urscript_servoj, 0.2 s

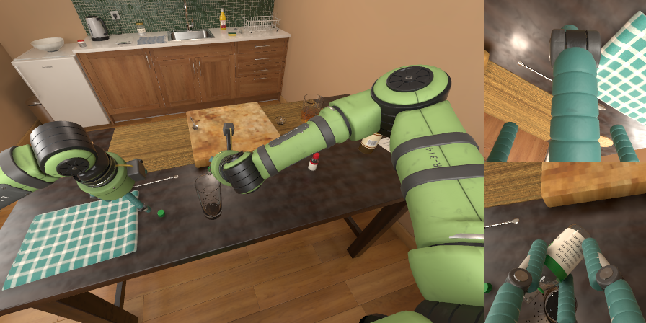R joints 107 30 -122 122 33 -67 -91, 555 -75 187, 78 10 -62, 30 -92 24, 36. L joints 80 46 -73 118 -110 92 130, 495 150 203, 36 -5 -93, -81 48 -34, 102. Torso joints 832. Camera 129 -23 606, 69 -20 -69, -27 -96 0
servoj([1.8636, 0.5245, -2.1243, 2.1244, 0.5756, -1.1635, -1.5882]) # right
rq_move(165) # right
servoj([1.3972, 0.8015, -1.2717, 2.0636, -1.9222, 1.6011, 2.2651]) # left
rq_move(0) # left
set_torso([0.832])

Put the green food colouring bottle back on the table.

servoj([1.8220, 0.5622, -2.0715, 2.1465, 0.5638, -1.1987, -1.4524]) # right
rq_move(176) # right
